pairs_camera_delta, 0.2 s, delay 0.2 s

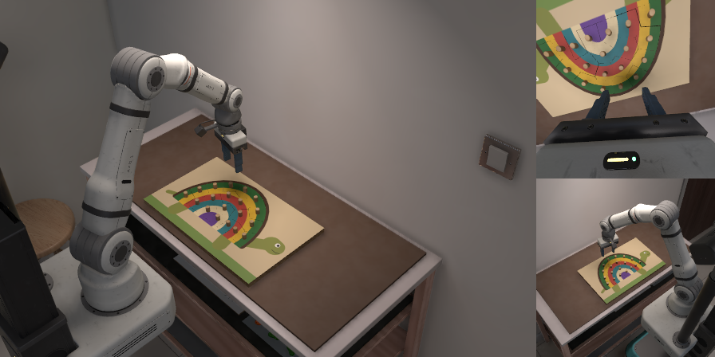R -103 -48 1826, 4 77 64, -53 -53 66, 58. Base. Camera 2068, -3 -77 -64

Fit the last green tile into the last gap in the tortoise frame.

position x=+7 y=-16 z=-29 rotation rx=-0.4 ry=+0.0 rz=+0.0 grip=+52 | base forward=+0 left=+0 turn_left=+0.0
